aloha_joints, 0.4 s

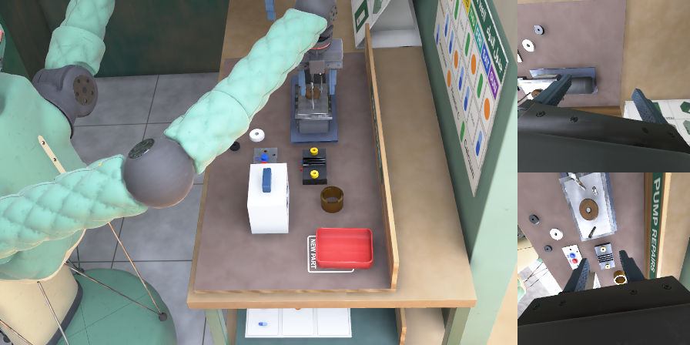R joints 115 -7 -95 70 -64 91 -28, 707 349 198, 0 -1 -100, 96 26 -1, 55. L joints 16 113 -1 111 117 -96 19, 534 619 237, 0 0 -100, 0 100 0, 110. Torso joints 475. Camera 1005 -724 1125, -27 62 -73, 95 31 -9
[0.284, 1.978, -0.016, 1.933, 2.035, -1.682, 0.328, 1.00, 2.007, -0.130, -1.650, 1.224, -1.123, 1.594, -0.496, 0.50, 0.475]

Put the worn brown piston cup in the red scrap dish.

[0.281, 1.980, -0.012, 1.934, 2.036, -1.681, 0.330, 1.00, 2.025, -0.245, -1.621, 1.113, -1.109, 1.619, -0.480, 0.50, 0.475]
